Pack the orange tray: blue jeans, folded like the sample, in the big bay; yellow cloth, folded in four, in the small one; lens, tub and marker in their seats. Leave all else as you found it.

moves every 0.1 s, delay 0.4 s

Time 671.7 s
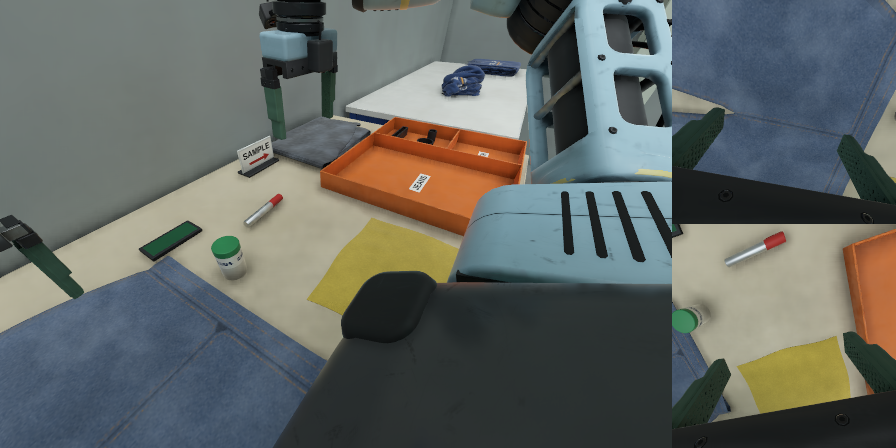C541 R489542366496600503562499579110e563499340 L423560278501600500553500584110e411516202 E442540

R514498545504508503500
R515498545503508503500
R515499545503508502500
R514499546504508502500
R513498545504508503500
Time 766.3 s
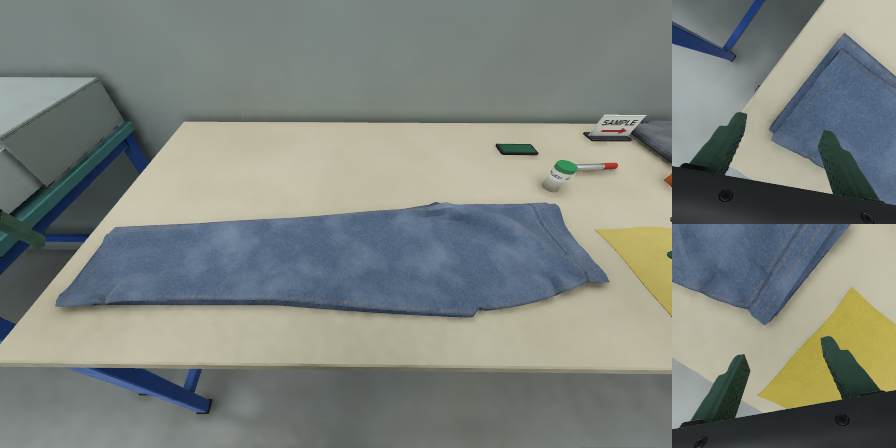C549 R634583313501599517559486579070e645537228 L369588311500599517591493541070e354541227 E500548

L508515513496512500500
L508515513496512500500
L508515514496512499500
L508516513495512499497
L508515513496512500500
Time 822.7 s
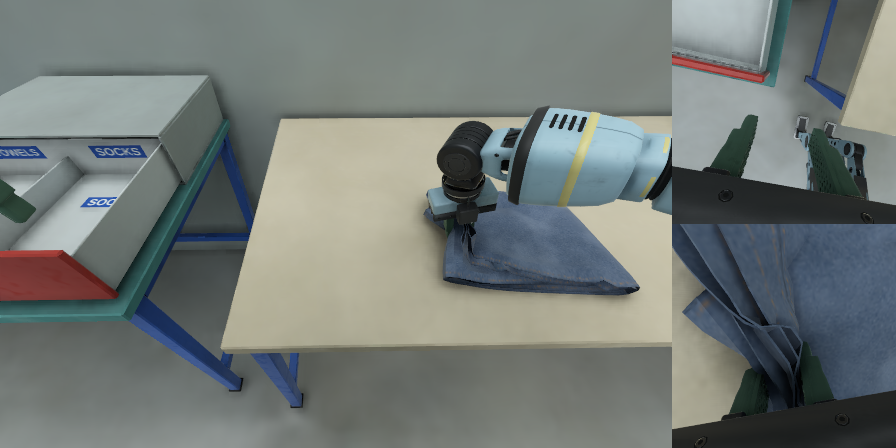C549 R568612341528596501596472501025e604539288 L409552298500600509600500500050e359526241 E500548

R503487500500500503500
R503486500500500503500
R503486500500500503500
R502486500500500503500
R502485500500500503500
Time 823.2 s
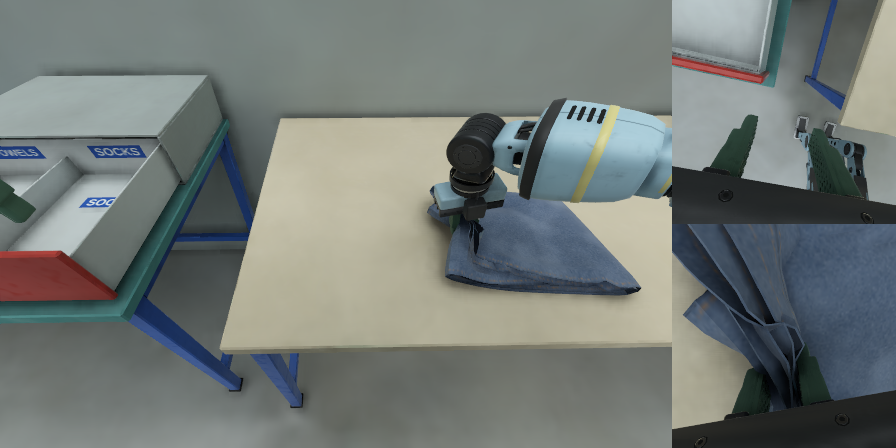C549 R569608340524597501597476501023e607536285 L409552298500600509600500500050e359526241 E500548

R501486500500500502500
R500491500
R500496500500500501500
Re501504500
hold
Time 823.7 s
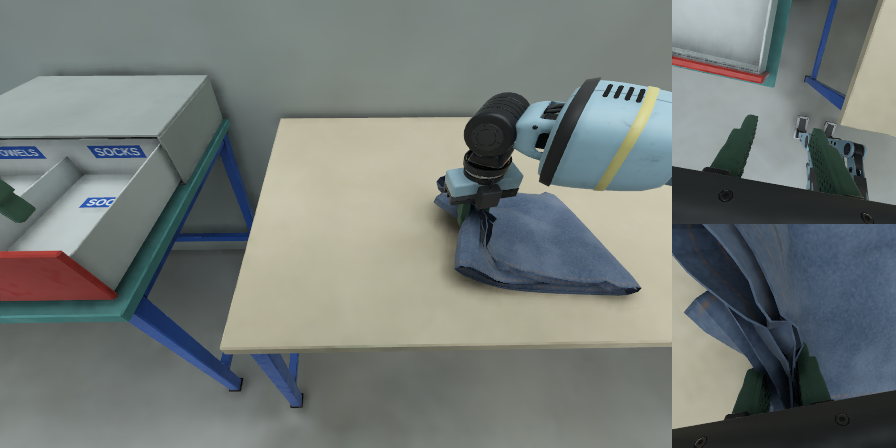C549 R570601340519598501598481501023e610533283 L409552298500600509600500500050e359526241 E500548

hold
hold
hold
hold
hold
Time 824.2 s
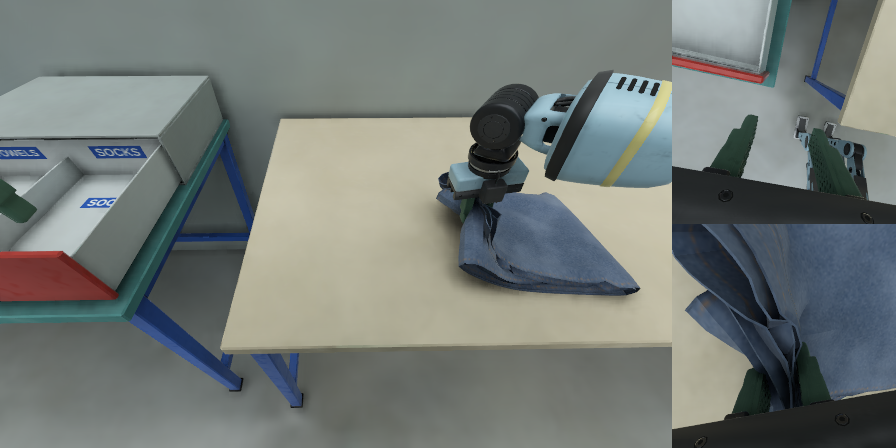C549 R570600340518598501598482501023e610534283 L409553298500600509600500500050e359526241 E500548

hold
R508487500
R516474500
R519467499
R520468499
R519469500
R519469500
R519468499e506492493
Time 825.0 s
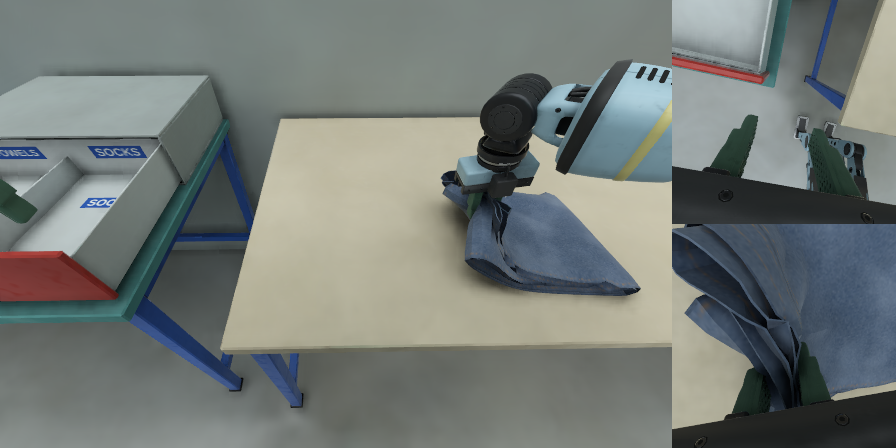C549 R575593340517598501598483501023e614530280 L409553298500600509600500500050e359526241 E500548

R520469499
R522473499500500502500
R524475499500500503500
R526478499499500504500
R526478499500500504500
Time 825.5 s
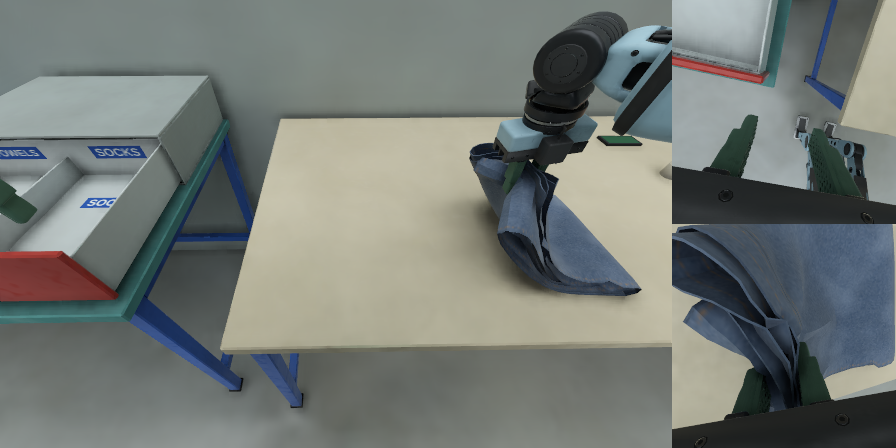C549 R585576340517598501598483501023e618525275 L408552298500600508600500500050e359526241 E500548

R526478499500500504500
R525478498500500504500
R525478498500500504500
R525478499500500503500
R524481499
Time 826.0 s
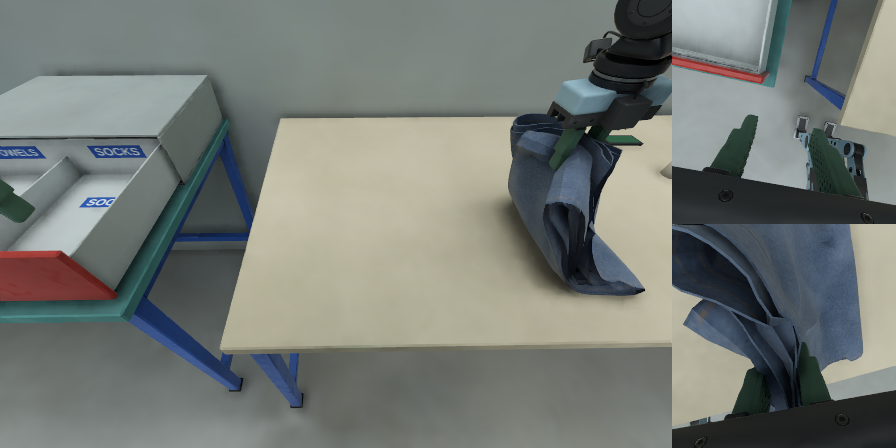C549 R599564339511599500599489502023e623521269 L409552298500600509600500500050e359526241 E500548

R524485498
R523487498
R523487498
R523487498
R521487498e499492496
